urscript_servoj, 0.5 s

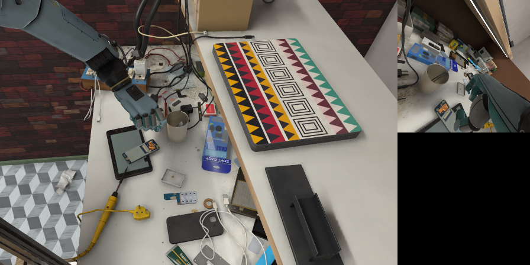R joints -72 43 -10 99 -41 66 131, 584 366 860, 7 -19 -98, 74 -65 18, 30, tips 16 15 107, 16 78 107, 6 44 74, -10 40 66, -22 39 60. Torso joints 568. Camera 603 -214 1521, 14 63 -76, 99 -14 6
servoj([-1.2620, 0.7491, -0.1703, 1.7279, -0.7148, 1.1508, 2.2793])
rq_move(174)
set_thumb([0.016, 0.015, 0.107])
set_index([0.016, 0.078, 0.107])
set_middle([0.006, 0.044, 0.074])
set_ring([-0.010, 0.040, 0.066])
set_little([-0.022, 0.039, 0.060])
set_torso([0.568])

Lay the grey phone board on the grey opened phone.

servoj([-1.3437, 0.7736, -0.2507, 1.8967, -0.6648, 0.8449, 2.7904])
set_middle([0.007, 0.044, 0.075])
set_ring([-0.010, 0.041, 0.066])
set_little([-0.021, 0.039, 0.060])
